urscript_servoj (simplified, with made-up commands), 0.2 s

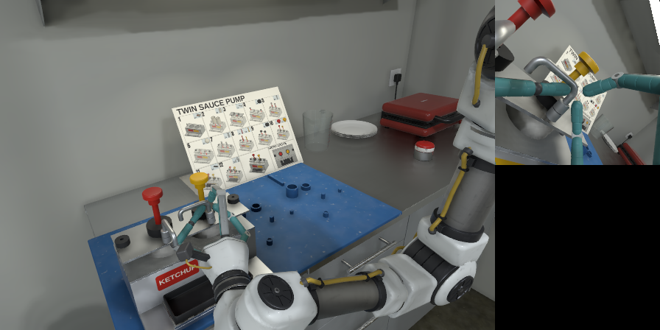R joints 2 6 -24 112 80 96 -42, 472 -363 190, 24 -95 21, -93 -17 33, 17, tips 0 -17 168, 12 7 168, -13 7 167. Torso joints 497. Base. Camera 381 203 525, 1 -90 -43, -100 2 -6
servoj([0.0301, 0.0969, -0.4120, 1.9481, 1.4039, 1.6728, -0.7400])
rq_move(230)
set_thumb([0.000, -0.017, 0.168])
set_index([0.012, 0.007, 0.168])
set_middle([-0.013, 0.007, 0.167])
set_torso([0.497])
set_base([0.000, 0.000, 0.0000])

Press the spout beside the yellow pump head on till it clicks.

rq_move(222)
set_thumb([0.000, -0.019, 0.168])
set_index([0.015, 0.009, 0.168])
set_middle([-0.015, 0.008, 0.167])
set_base([0.000, 0.000, 0.0001])
